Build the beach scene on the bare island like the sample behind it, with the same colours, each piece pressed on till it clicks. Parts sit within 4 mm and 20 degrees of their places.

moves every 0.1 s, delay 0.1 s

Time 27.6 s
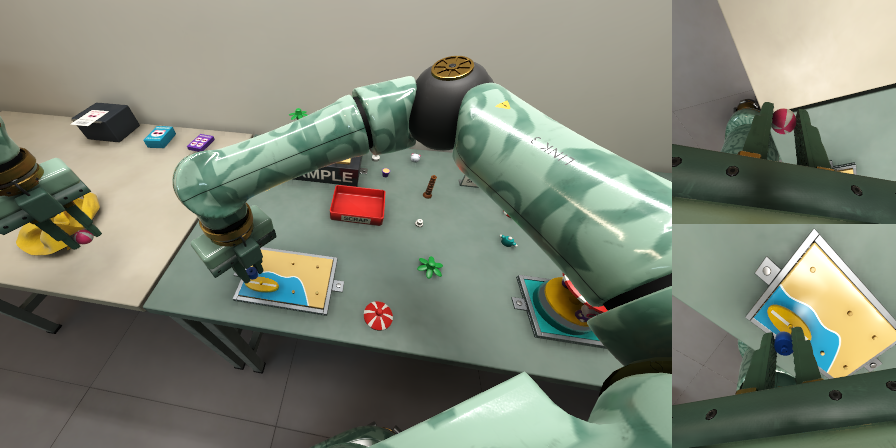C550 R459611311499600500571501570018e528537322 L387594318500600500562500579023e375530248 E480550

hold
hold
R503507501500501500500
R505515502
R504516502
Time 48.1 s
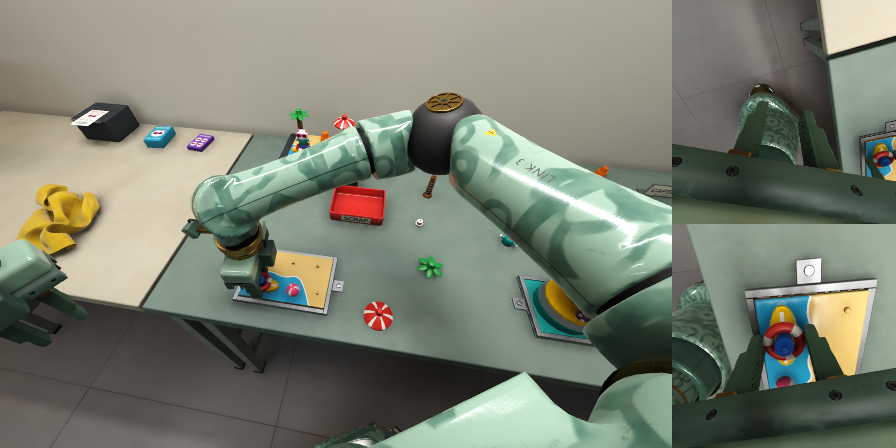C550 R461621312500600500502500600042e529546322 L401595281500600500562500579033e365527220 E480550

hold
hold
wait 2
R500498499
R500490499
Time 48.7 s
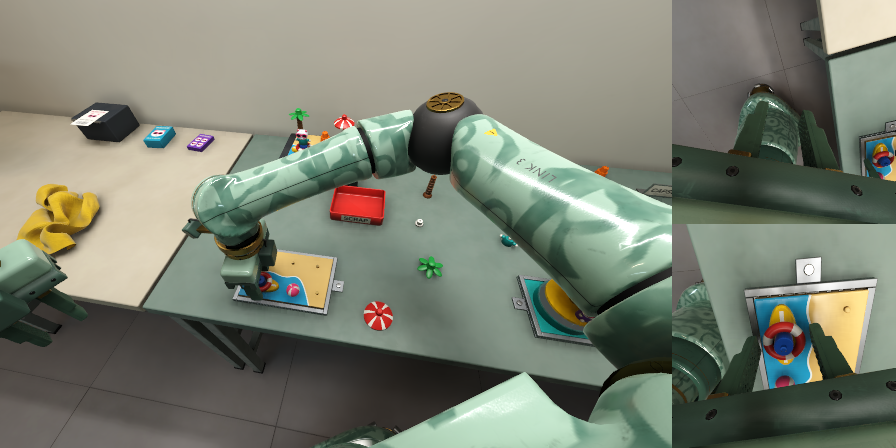C550 R461621312500600500502500600052e529546322 L401595281500600500562500579033e365527220 E480550

R502481501
R510474506500504500500
R520472513500509500486
R533478523500512500500
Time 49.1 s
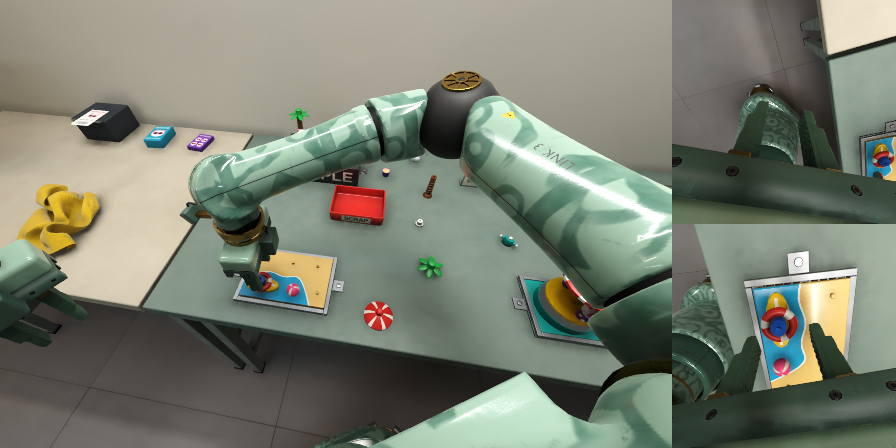C550 R464612314499600500506500600051e532541323 L401595281500600500562500579033e365527220 E480550

R543488529499514499500
R547494532499514499500
R548497533500514500500
R547498533500514500500
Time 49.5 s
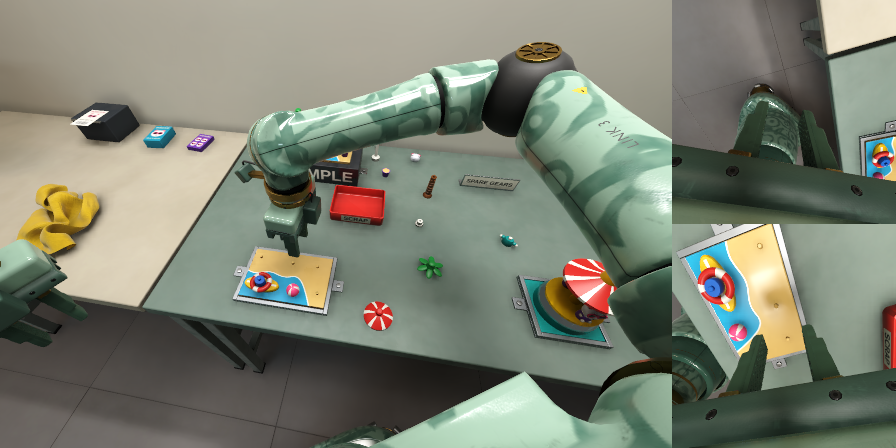C550 R482606326499600500527500596038e550535326 L401595281500600500562500579033e365527220 E480550

R547498533500514499500
R548498533500515499500
R548498533500515500500
R547497533500514500500
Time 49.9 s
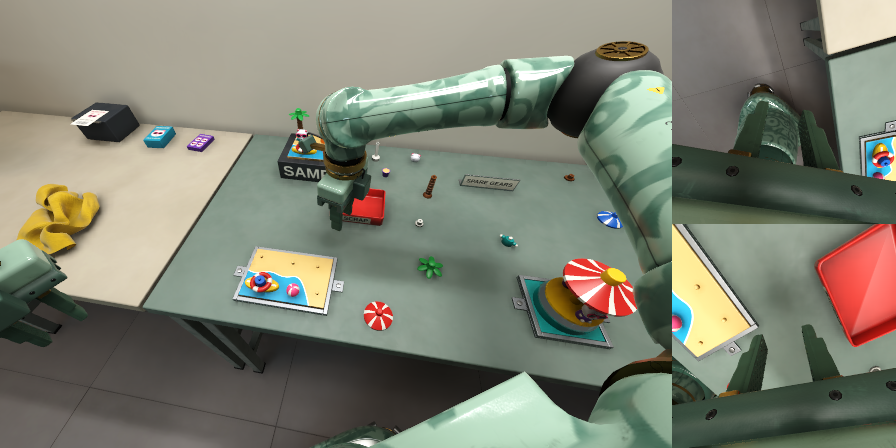C550 R504606341499600500548500588038e570535325 L401595281500600500562500579033e365527220 E480550

R547497533500514499500
R547498532501514499500
R547498532501514500500
R547497533500514500500
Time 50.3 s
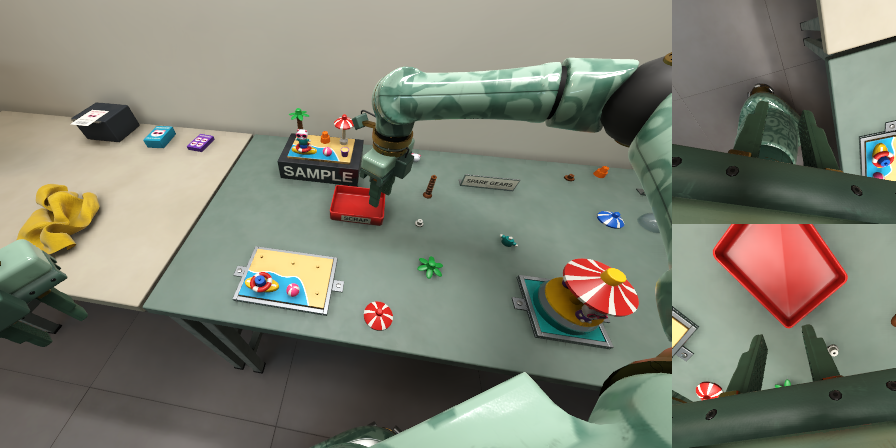C550 R525605355500600500565500576038e584535320 L401595281500600500562500579033e365527220 E480550

R547498533500514499500
R544498531500514499500
R541498528501513500500
R535498524501510500500
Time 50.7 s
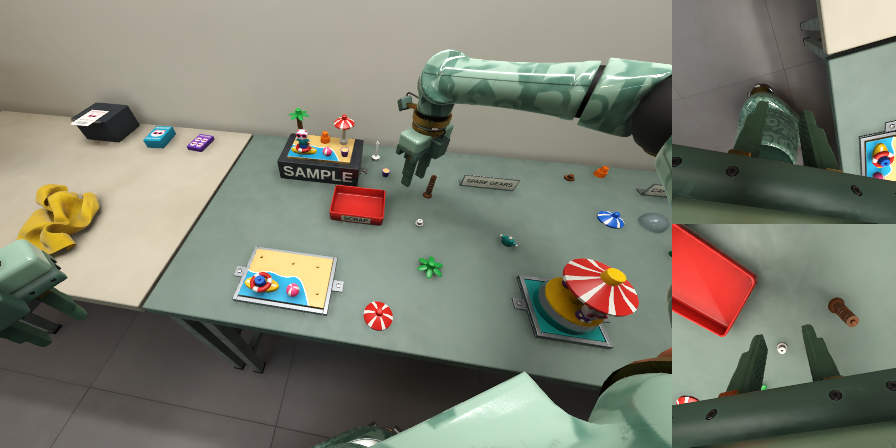C550 R545604370500600500580500560038e592536317 L401595281500600500562500579033e365527220 E480550

R528498520500508500500
R520498515500507499500
R514499510501505499500
R508499505
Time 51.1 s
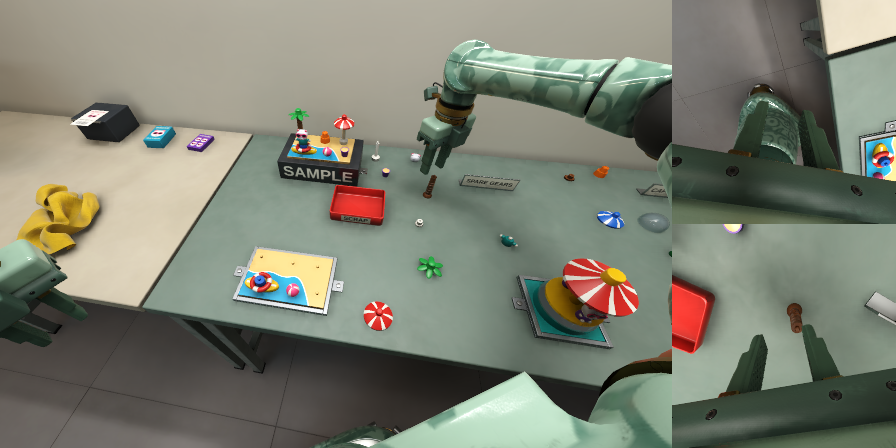C550 R557604377500600500587500550038e593537316 L401595281500600500562500579033e365527220 E480550

hold
hold
hold
hold
R503507499500500500494
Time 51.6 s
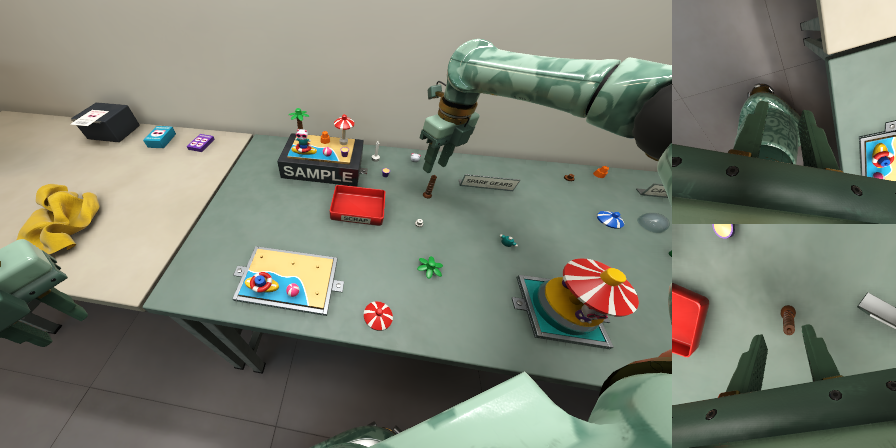C550 R558604378500600500587500549038e593538316 L401595281500600500562500579033e365527220 E480550

R505516499e500504500
R504525499e498507502
R502530500
R501529500
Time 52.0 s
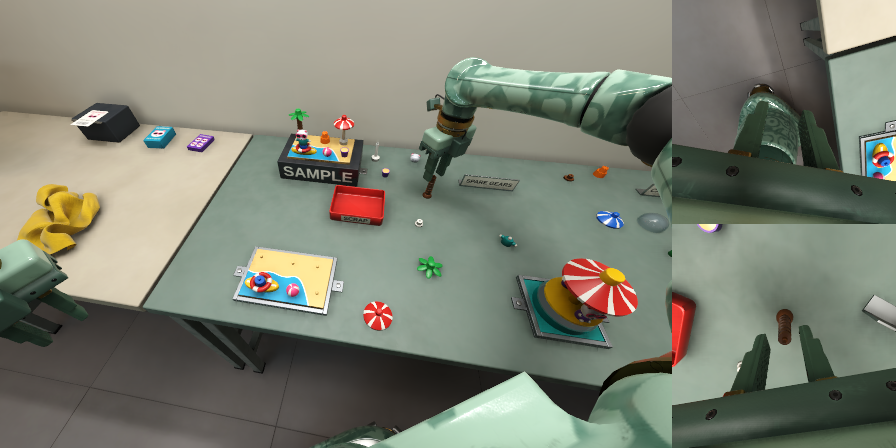C550 R559612378500600500587500549032e593539317 L401595281500600500562500579033e365527221 E480550

R500524500500500501500
R500518499
R499512499
R500506500
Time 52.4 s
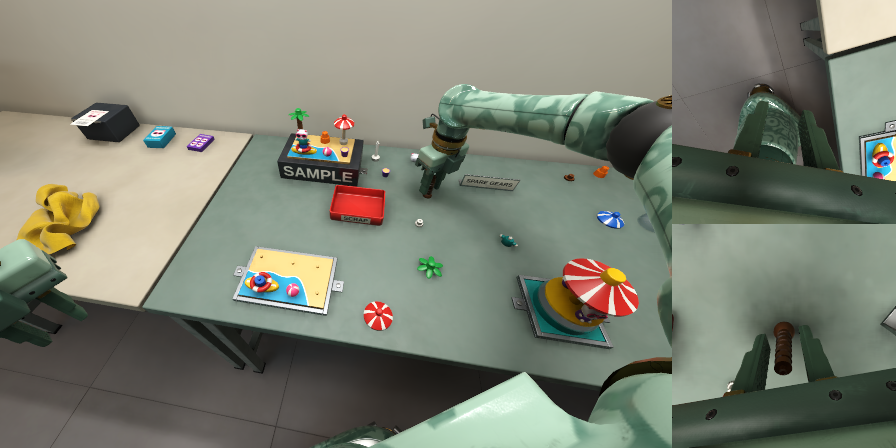C550 R560622378500600500587500549032e591545317 L401595281500600500562500579033e365527220 E480550

hold
hold
R500499499
R500499499500500500468
hold
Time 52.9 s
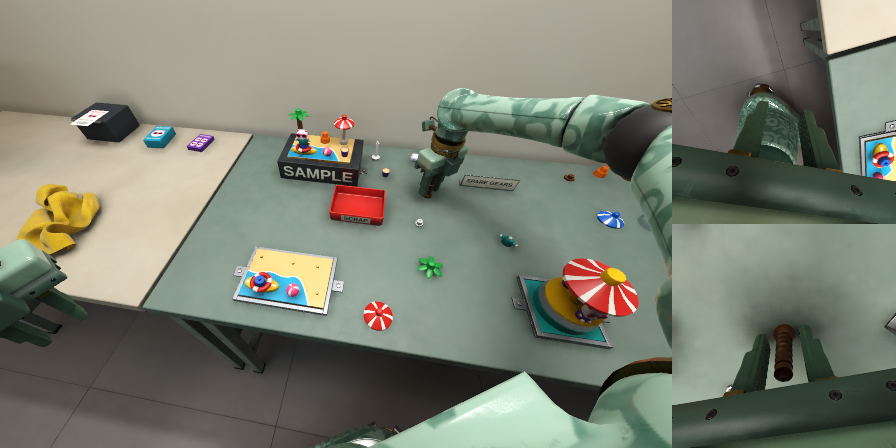C550 R560623378500600500587500549032e591546317 L401595281500600500562500579033e365527220 E480550

hold
hold
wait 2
R500490500
R500479499
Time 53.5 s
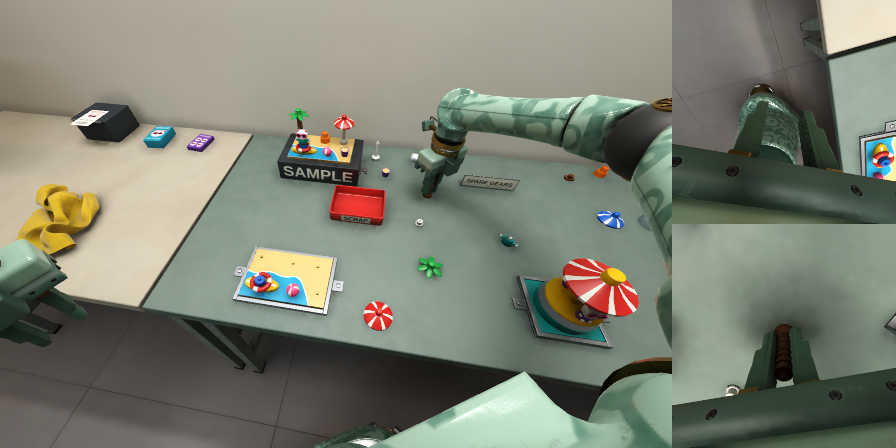C550 R560623378500600500587500549015e591546317 L401595281500600500562500579033e365527220 E480550

R497468497
R489462494
R474467487
R459479479e493486504
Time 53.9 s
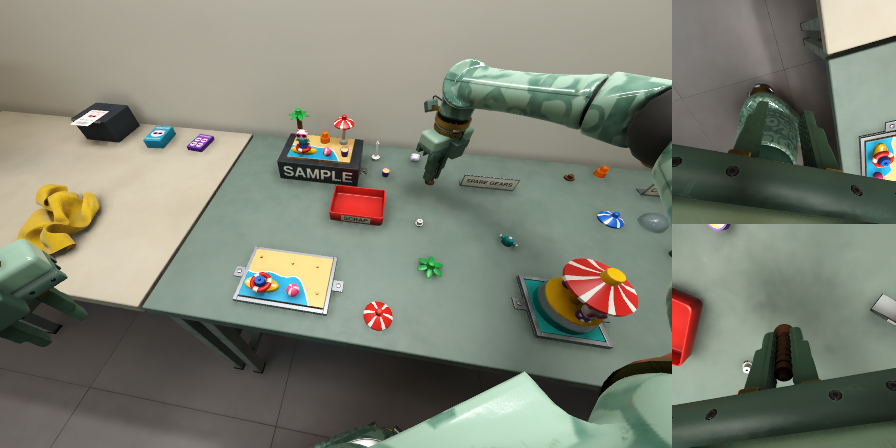C550 R556609376499600500587500549015e593540316 L401595281500600500562500579033e365527220 E480550

R451491475e487490507
R448499473e482494509
R448503473e478496510
R449504473
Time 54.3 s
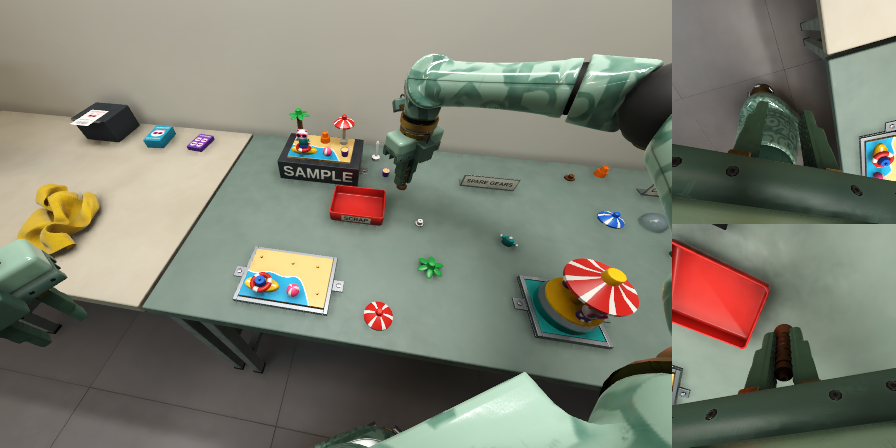C550 R534606366500600500587500549015e588535319 L401595281500600500562500579033e365527220 E480550

R448504473
R448504474
R448503474
R449503473
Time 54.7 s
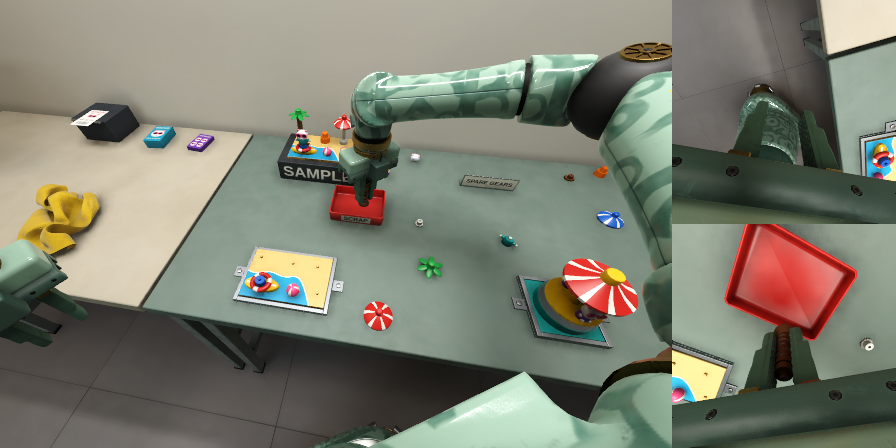C550 R511608355500600500587500549015e576535323 L401595281500600500562500579033e365527220 E480550

R449503473
R449503474499500500500
R449503474
R449503474
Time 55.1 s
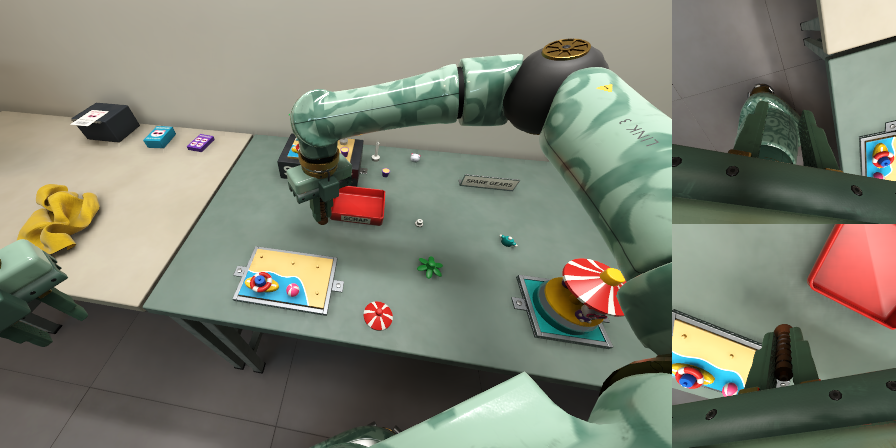C550 R488609343501600499587500549015e557535326 L401595281500600500562500579033e365527220 E480550

R451503475
R455503477
R462502481
R469501484
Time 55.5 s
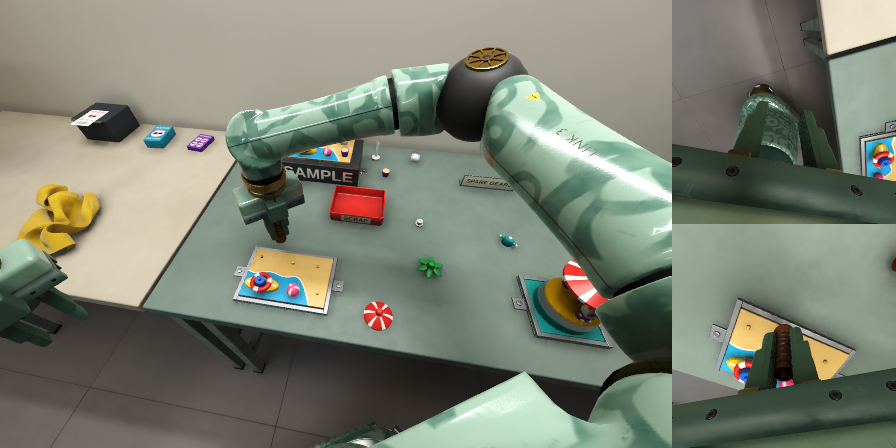C550 R467611333501600500587500549015e537536324 L401595281500600500562500579033e365527221 E480550

R477501488
R485501492
R493500496
hold
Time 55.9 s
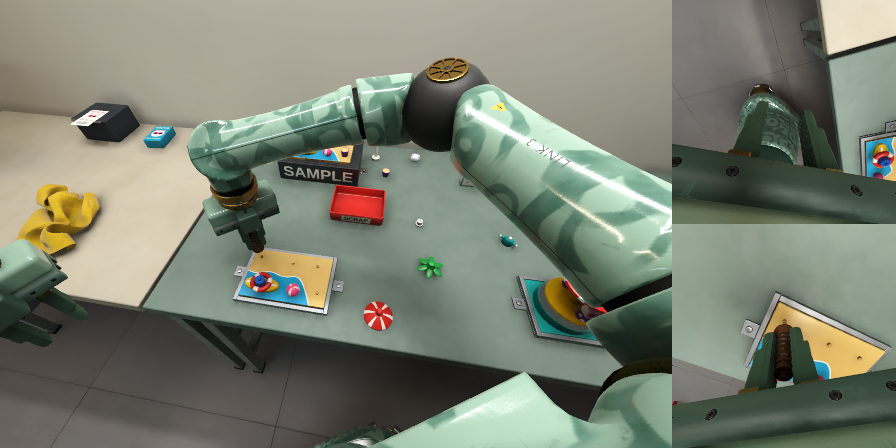C550 R457611328500600500587500549015e527537321 L401595281500600500562500579033e365527220 E480550

R500499499
hold
hold
R501500500
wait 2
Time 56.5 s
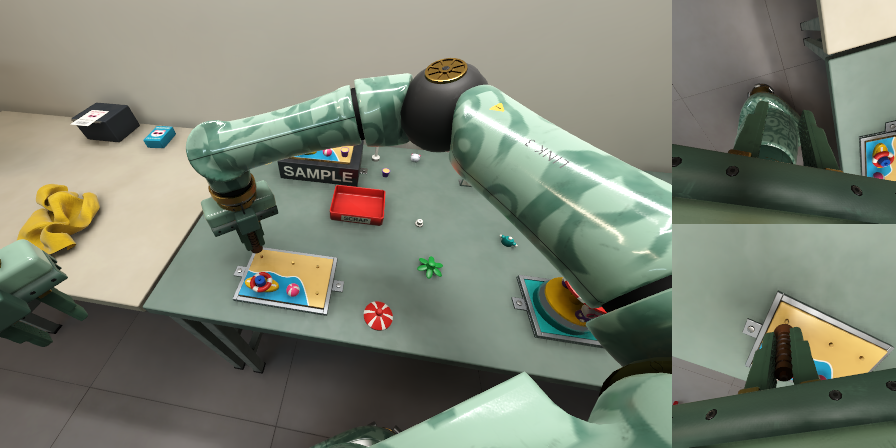C550 R457611328500600500587500549015e526537321 L401595281500600500562500579033e365527220 E480550

R501507500
R501513501e499504499
R501514501e499504499
R501511500e500507500
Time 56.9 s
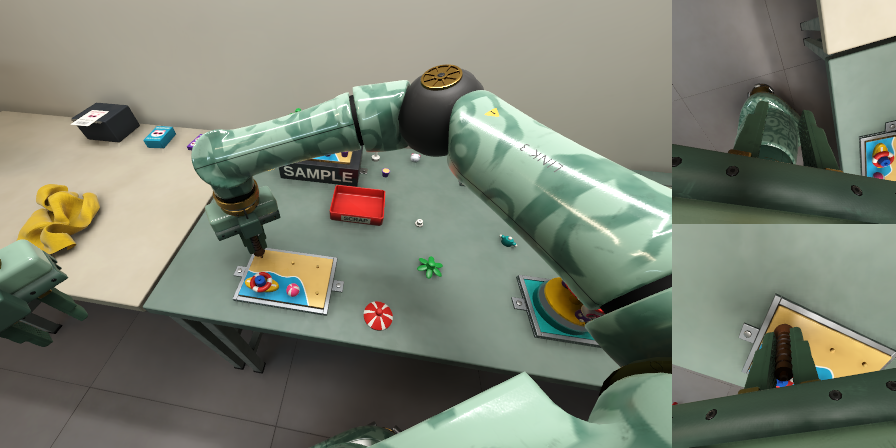C550 R457615329500600500587500549015e526539321 L401595282500600500562500579033e365527220 E480550

R501509500
R500505500
R500504499
R500504499
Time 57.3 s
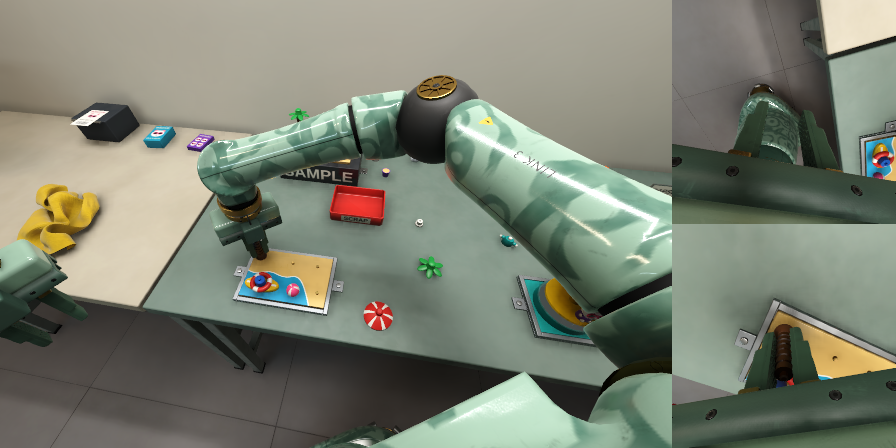C550 R458619329500600500587500549015e526541321 L401595281500600500562500579033e365527220 E480550

R500506500
R500505500
hold
hold
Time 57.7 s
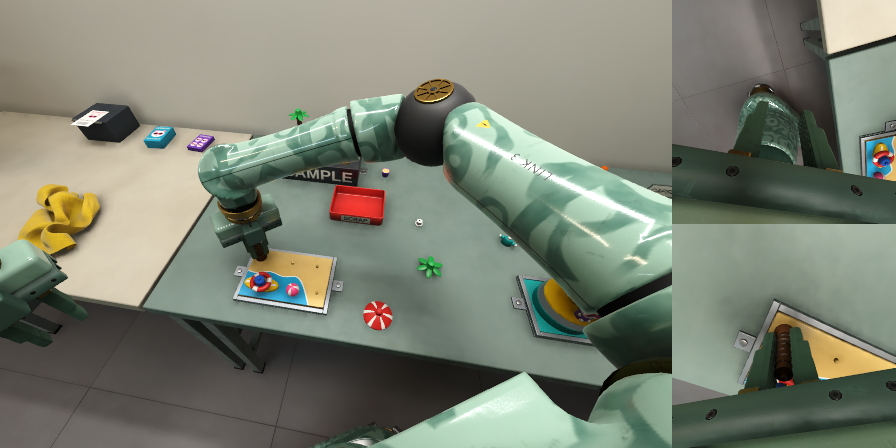C550 R457620329500600500587500549015e525542321 L401595282500600500562500579033e365527221 E480550

R501502500
R501501500
hold
L500499500
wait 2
R501500500500500500510
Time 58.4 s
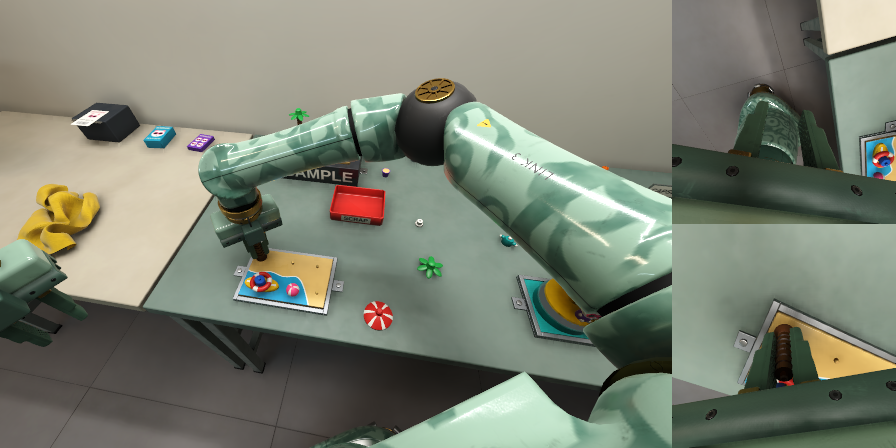C550 R458620329500600500587500549015e525542321 L401595282500600500562500579033e365527221 E480550

R501499500
hold
R500497499
R500490499
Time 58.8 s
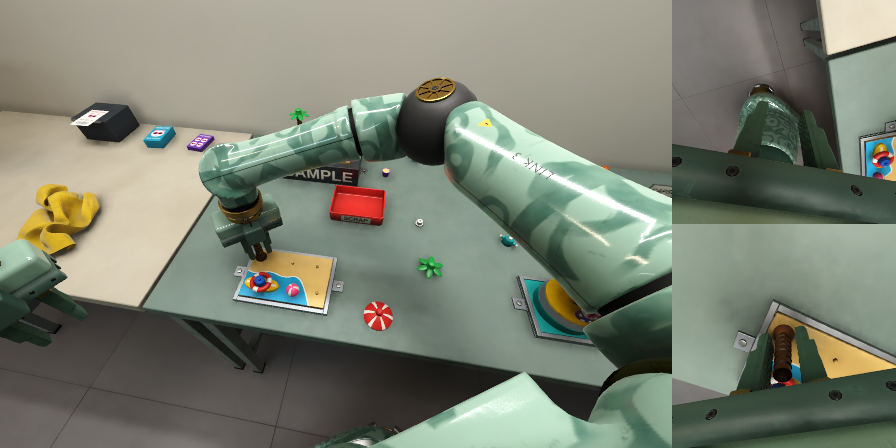C550 R458620329500600500587500549025e526542321 L401595281500600500562500579033e365527220 E480550

R500480500
R502468500
R506459499
R518456498
